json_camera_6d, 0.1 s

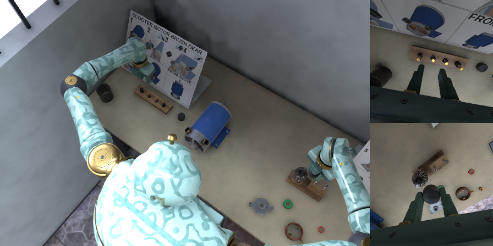R 462 176 1184, 5 45 89, 49 77 -42, 33. L -176 -194 1474, 6 45 89, 80 52 -31, 30. Base. Camera 2143, -6 -44 -89
{"right": {"position": [0.462, 0.176, 1.184], "rotation": [0.870, -0.458, 0.182, 0.490, 0.766, -0.416], "gripper": 0.033}, "left": {"position": [-0.176, -0.194, 1.474], "rotation": [0.600, -0.731, 0.326, 0.798, 0.516, -0.312], "gripper": 0.030}, "base": [0.000, 0.000, 0.000]}

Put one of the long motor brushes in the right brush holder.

{"right": {"position": [0.462, 0.176, 1.184], "rotation": [0.870, -0.458, 0.181, 0.490, 0.766, -0.417], "gripper": 0.023}, "left": {"position": [-0.199, -0.192, 1.509], "rotation": [0.598, -0.734, 0.322, 0.799, 0.516, -0.308], "gripper": 0.030}, "base": [0.000, 0.000, 0.000]}
